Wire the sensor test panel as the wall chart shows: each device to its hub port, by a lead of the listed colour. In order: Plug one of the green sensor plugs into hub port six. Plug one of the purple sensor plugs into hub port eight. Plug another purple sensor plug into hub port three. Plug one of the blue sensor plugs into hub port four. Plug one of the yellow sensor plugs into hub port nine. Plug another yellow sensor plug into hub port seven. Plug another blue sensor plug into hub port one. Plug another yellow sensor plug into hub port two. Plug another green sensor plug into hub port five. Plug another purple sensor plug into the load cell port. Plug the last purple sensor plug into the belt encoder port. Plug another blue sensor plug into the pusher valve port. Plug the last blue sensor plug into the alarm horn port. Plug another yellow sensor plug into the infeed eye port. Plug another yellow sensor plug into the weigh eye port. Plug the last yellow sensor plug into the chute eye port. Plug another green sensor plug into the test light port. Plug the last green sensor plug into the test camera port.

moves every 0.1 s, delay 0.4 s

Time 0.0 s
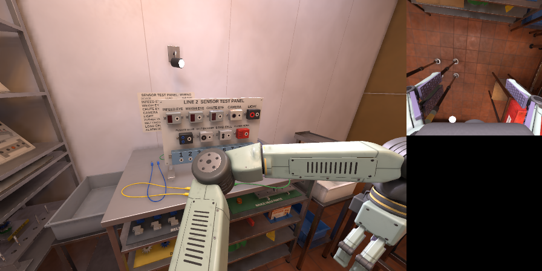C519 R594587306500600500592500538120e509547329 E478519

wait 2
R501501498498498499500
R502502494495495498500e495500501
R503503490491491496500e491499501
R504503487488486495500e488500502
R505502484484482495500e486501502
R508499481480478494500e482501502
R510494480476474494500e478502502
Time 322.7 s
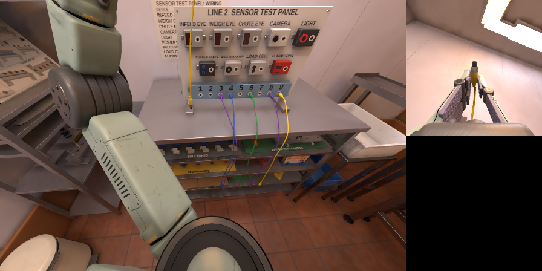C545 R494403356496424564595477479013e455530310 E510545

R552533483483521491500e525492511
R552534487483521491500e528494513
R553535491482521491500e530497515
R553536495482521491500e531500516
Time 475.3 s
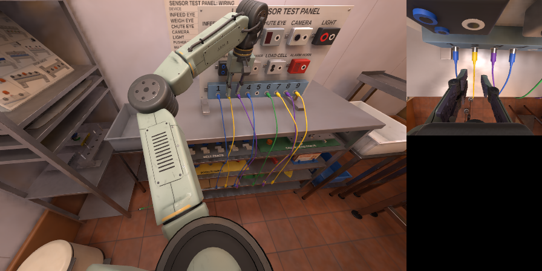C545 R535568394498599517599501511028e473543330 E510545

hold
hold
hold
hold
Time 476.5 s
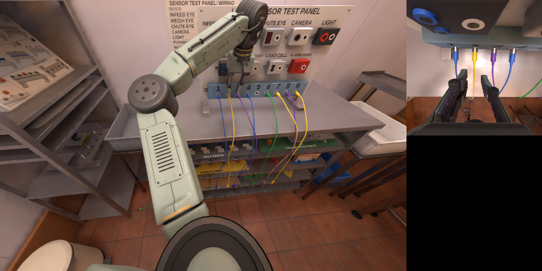C545 R535568394498599517599501511028e473543330 E510545

hold
hold
hold
hold
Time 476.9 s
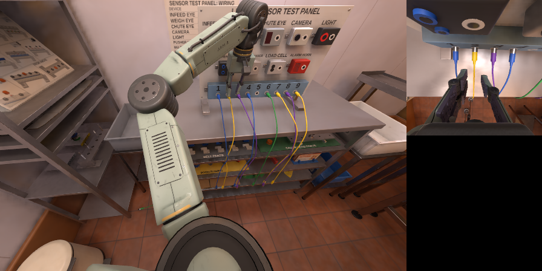C545 R535568394498599517599501511028e473543330 E510545

hold
hold
hold
hold
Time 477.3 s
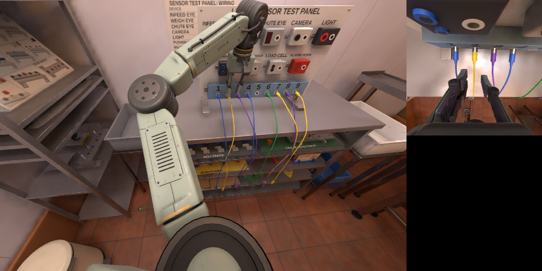C545 R535568394498599517599501511028e473543330 E510545

hold
hold
hold
hold
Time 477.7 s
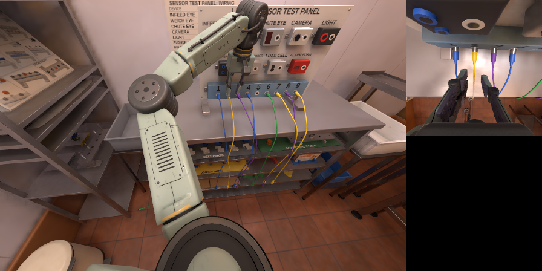C545 R535568394498599517599501511028e473543330 E510545

hold
hold
hold
hold
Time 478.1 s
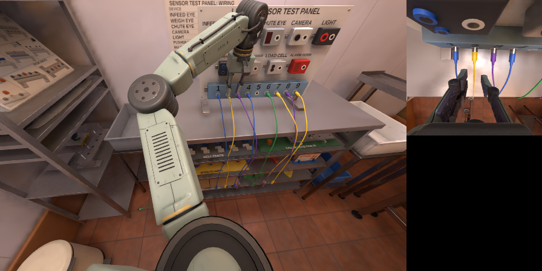C545 R535568394498599517599501511028e473543330 E510545

hold
hold
hold
hold
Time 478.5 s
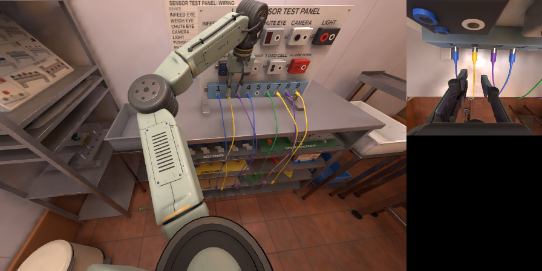C545 R535568394498599517599501511028e473543330 E510545

hold
hold
hold
hold
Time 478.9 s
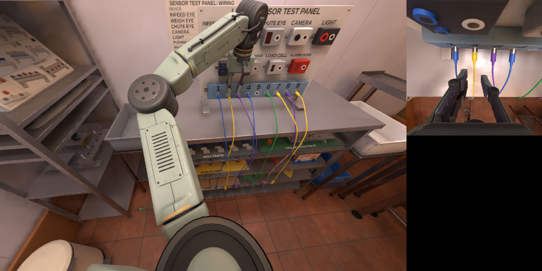C545 R535568394498599517599501511028e473543330 E510545

hold
hold
hold
hold
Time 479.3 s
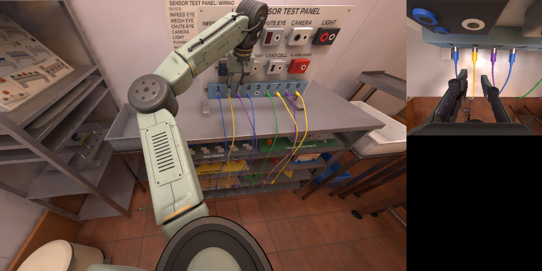C545 R535568394498599517599501511028e473543330 E510545

hold
hold
hold
hold
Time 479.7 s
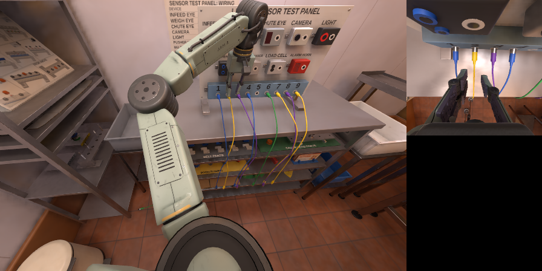C545 R535568394498599517599501511028e473543330 E510545

hold
hold
hold
hold
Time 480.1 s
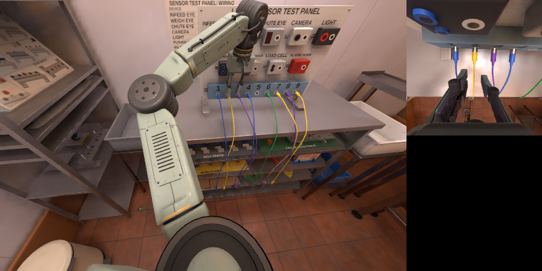C545 R535568394498599517599501511028e473543330 E510545

hold
R491500499500498500500
R479500496500495500500
R463502493500491499500
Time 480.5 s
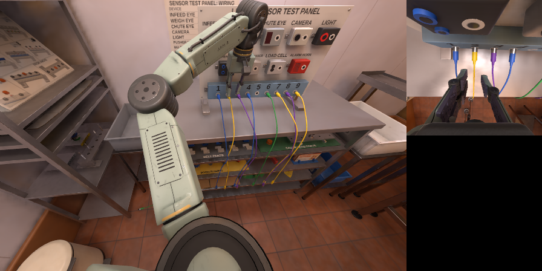C545 R535568394498599517599501511028e473543330 E510545

R452505491501488499500e462503481
R446511491500486500500e460505478
R448516491500485501500e464507479
R451523492499485501500e467512480
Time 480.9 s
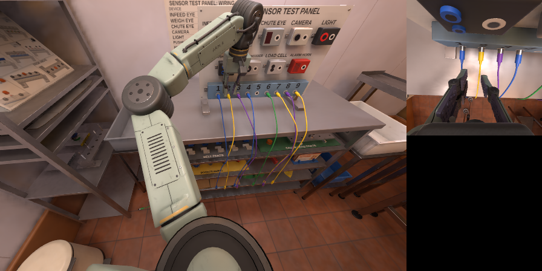C545 R529568393497599517599501515028e470543329 E510545

R452527492499484501500e469513480
R453530493499484501500e472506477
R455530494499483502500e477497476
R457526496499482502500e482499480
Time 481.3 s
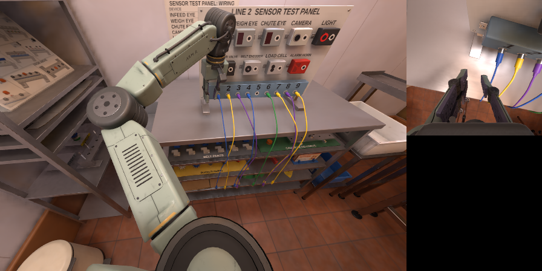C545 R508573389493598517594500535028e455546320 E510545

R458521498499482502500e485504485
R465512500499485502500e490504490
R474503501499489502500e495500494
R486499501500494501500e498498496
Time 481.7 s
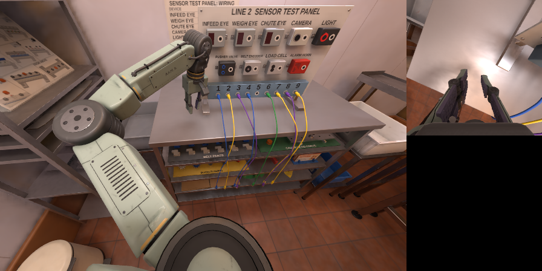C545 R487587387487598513581503559028e441549309 E510545

Re499499498
R500500500
hold
B501500501
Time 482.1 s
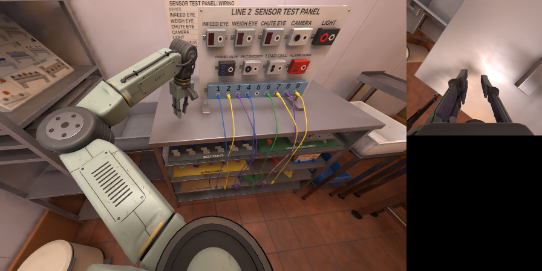C545 R475590387484598510570504571028e438550306 E510545

B502501510
B505501526
B507502543
B509503556
B510504563
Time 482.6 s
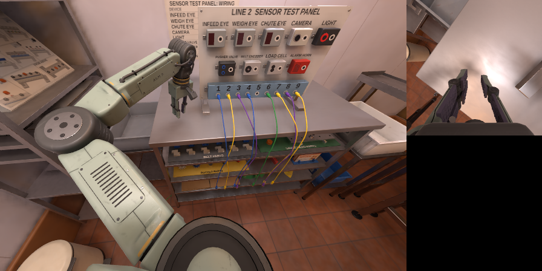C545 R475590387484598510570504571028e438550306 E510545

B511504562
B509504553
B507503540
B503501522
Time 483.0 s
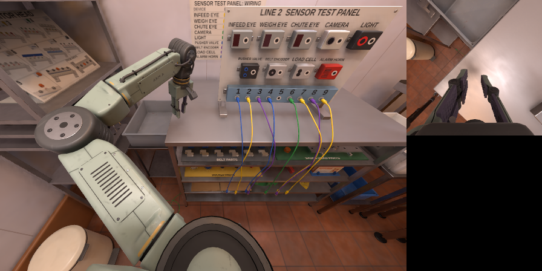C545 R475590387483598510570505571028e441549307 E510545

hold
hold
hold
hold
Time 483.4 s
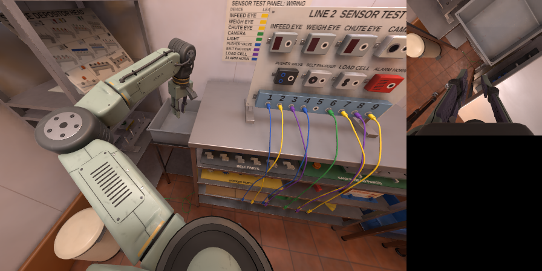C545 R475590387484598510570504571028e439550306 E510545

hold
R499501500
R495509499500498500500
R488521498500496500500
R480536496500493500500
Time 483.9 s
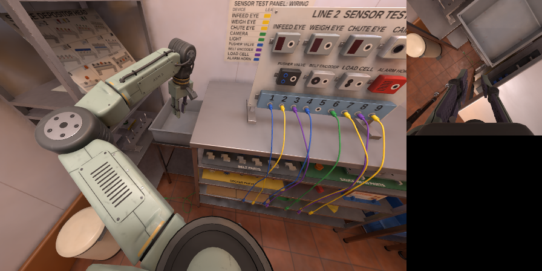C545 R475590387484598510570504571028e438549306 E510545

R473546494500490500500e483522486
R470551492500489500500e482523483
R470551492501489500500e483524483
R470552492501490500500e485525484
